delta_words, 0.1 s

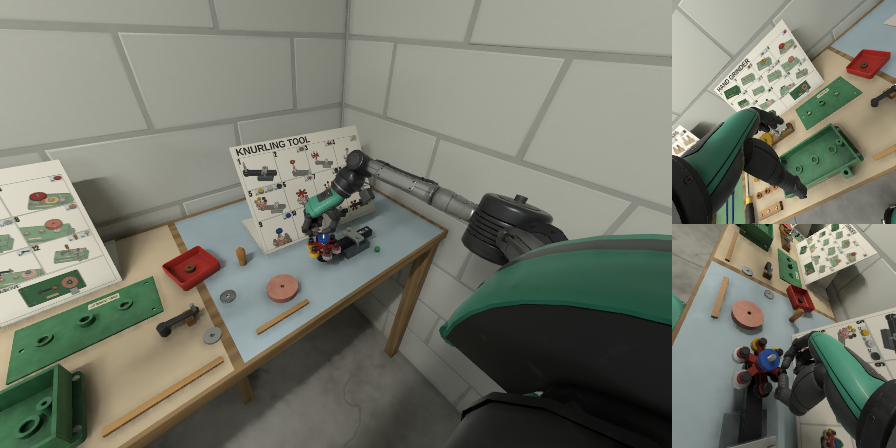R -25 448 533, 0 100 0, -97 0 -24, 1, tips 17 34 106, 20 56 108, 7 44 67, -10 41 60, -21 40 55. L -458 267 74, 0 100 0, 61 0 -79, 96, tips 15 12 123, 21 -106 124, 4 -106 125, -13 -107 122, -28 -104 102. Base. Head -38 34. Camera 1369, 3 61 79, 100 -4 0

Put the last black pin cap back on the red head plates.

R right 2 down 6 away 1 tipaway 0 close 1t502505499i500495498m500499502r500500502l500500502 L away 2 tipaway 0 B500500500 E501500
